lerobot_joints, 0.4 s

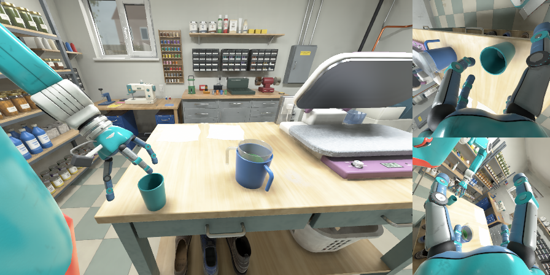R joints 45 26 -14 99 121 -80 37, 394 -54 1359, -35 93 -7, 93 36 10, 126, tips 0 -73 123, 72 0 123, 0 72 123, -72 0 123. L joints 5 108 -61 136 -165 4 -88, 246 373 1040, 40 -44 -81, -91 -9 -40, 107, tips 0 94 110, 24 0 127, 0 -27 128, -93 0 112. Torso joints 656. Camera 143 61 1279, 66 59 -46, 67 -74 0
{"right_j1.pos": 45.0, "right_j2.pos": 26.0, "right_j3.pos": -13.6, "right_j4.pos": 98.7, "right_j5.pos": 121.3, "right_j6.pos": -79.7, "right_j7.pos": 36.7, "right_grip.pos": 100, "right_thumb_x.pos": 0.0, "right_thumb_y.pos": -72.5, "right_thumb_z.pos": 123.2, "right_index_x.pos": 72.4, "right_index_y.pos": 0.0, "right_index_z.pos": 123.3, "right_middle_x.pos": 0.0, "right_middle_y.pos": 72.4, "right_middle_z.pos": 123.3, "right_ring_x.pos": -72.4, "right_ring_y.pos": 0.0, "right_ring_z.pos": 123.3, "left_j1.pos": 4.7, "left_j2.pos": 107.7, "left_j3.pos": -61.2, "left_j4.pos": 135.7, "left_j5.pos": -165.2, "left_j6.pos": 4.4, "left_j7.pos": -88.0, "left_grip.pos": 85, "left_thumb_x.pos": 0.0, "left_thumb_y.pos": 93.5, "left_thumb_z.pos": 110.2, "left_index_x.pos": 23.7, "left_index_y.pos": 0.0, "left_index_z.pos": 127.5, "left_middle_x.pos": 0.0, "left_middle_y.pos": -27.1, "left_middle_z.pos": 128.1, "left_ring_x.pos": -92.7, "left_ring_y.pos": 0.0, "left_ring_z.pos": 111.5, "t1.pos": 656.1}

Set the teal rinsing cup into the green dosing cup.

{"right_j1.pos": 45.1, "right_j2.pos": 26.0, "right_j3.pos": -13.6, "right_j4.pos": 98.7, "right_j5.pos": 121.4, "right_j6.pos": -79.7, "right_j7.pos": 36.7, "right_grip.pos": 100, "right_thumb_x.pos": 0.0, "right_thumb_y.pos": -72.5, "right_thumb_z.pos": 123.2, "right_index_x.pos": 72.3, "right_index_y.pos": 0.0, "right_index_z.pos": 123.3, "right_middle_x.pos": 0.0, "right_middle_y.pos": 72.3, "right_middle_z.pos": 123.3, "right_ring_x.pos": -72.3, "right_ring_y.pos": 0.0, "right_ring_z.pos": 123.3, "left_j1.pos": -10.1, "left_j2.pos": 104.4, "left_j3.pos": -46.8, "left_j4.pos": 134.0, "left_j5.pos": -160.9, "left_j6.pos": 5.8, "left_j7.pos": -94.5, "left_grip.pos": 85, "left_thumb_x.pos": 0.0, "left_thumb_y.pos": 93.5, "left_thumb_z.pos": 110.2, "left_index_x.pos": 22.8, "left_index_y.pos": 0.0, "left_index_z.pos": 126.9, "left_middle_x.pos": 0.0, "left_middle_y.pos": -27.6, "left_middle_z.pos": 128.0, "left_ring_x.pos": -92.6, "left_ring_y.pos": 0.0, "left_ring_z.pos": 111.6, "t1.pos": 655.8}
